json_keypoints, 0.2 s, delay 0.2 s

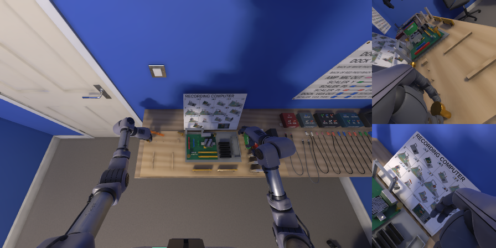R 432 -331 246, 0 0 -100, 96 26 0, 62, tips 15 8 124, 24 85 125, 5 85 125, -11 40 66, -27 38 59. L 486 277 55, 1 0 -100, -1 100 0, 8, tips 12 -30 124, 22 -62 125, 5 -44 69, -11 -40 61, -27 -38 55. Base. Head 0 66. Camera 220 0 926, 41 0 -91, 0 -100 0
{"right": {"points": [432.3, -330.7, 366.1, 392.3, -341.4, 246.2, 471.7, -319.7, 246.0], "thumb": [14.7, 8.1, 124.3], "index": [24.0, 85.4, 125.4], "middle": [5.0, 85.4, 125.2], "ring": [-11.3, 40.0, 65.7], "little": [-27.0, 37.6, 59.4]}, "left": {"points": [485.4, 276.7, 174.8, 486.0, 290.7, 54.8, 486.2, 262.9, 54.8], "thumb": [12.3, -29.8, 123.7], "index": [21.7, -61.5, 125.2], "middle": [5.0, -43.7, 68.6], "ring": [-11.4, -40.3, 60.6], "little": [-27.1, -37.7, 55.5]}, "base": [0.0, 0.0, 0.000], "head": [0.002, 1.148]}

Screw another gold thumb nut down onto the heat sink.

{"right": {"points": [432.4, -330.6, 366.1, 392.6, -341.2, 246.2, 471.6, -319.6, 246.0], "thumb": [14.8, 8.3, 124.3], "index": [24.2, 85.4, 125.4], "middle": [5.0, 85.2, 125.2], "ring": [-11.3, 40.0, 65.8], "little": [-27.1, 37.7, 59.3]}, "left": {"points": [485.4, 277.5, 192.0, 486.2, 287.6, 72.0, 486.3, 267.6, 72.0], "thumb": [18.5, -53.9, 114.9], "index": [19.8, -38.1, 114.5], "middle": [5.0, -43.7, 64.6], "ring": [-11.5, -41.3, 56.7], "little": [-27.1, -38.6, 52.9]}, "base": [-0.1, -0.2, 0.000]}
